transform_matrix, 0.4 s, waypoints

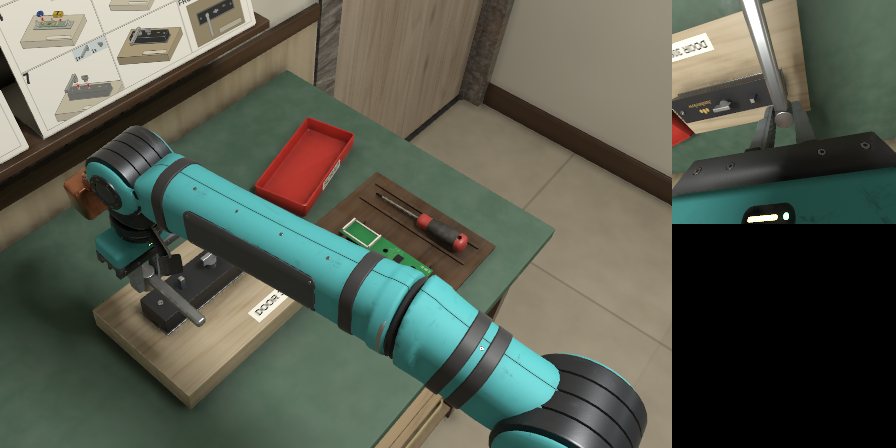R 812 132 171, 8 0 -100, -6 100 0, 23. Base. Camera 250 427 992, 41 -52 -75, -72 -69 8
matrix: -0.995 -0.058 0.078 0.812 -0.058 0.998 0.002 0.132 -0.078 -0.002 -0.997 0.171; gripper: 0.023
base: 0.000 0.000 0.000

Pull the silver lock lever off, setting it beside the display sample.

matrix: -0.977 -0.074 0.202 0.800 -0.071 0.997 0.020 0.230 -0.203 0.005 -0.979 0.118; gripper: 0.001
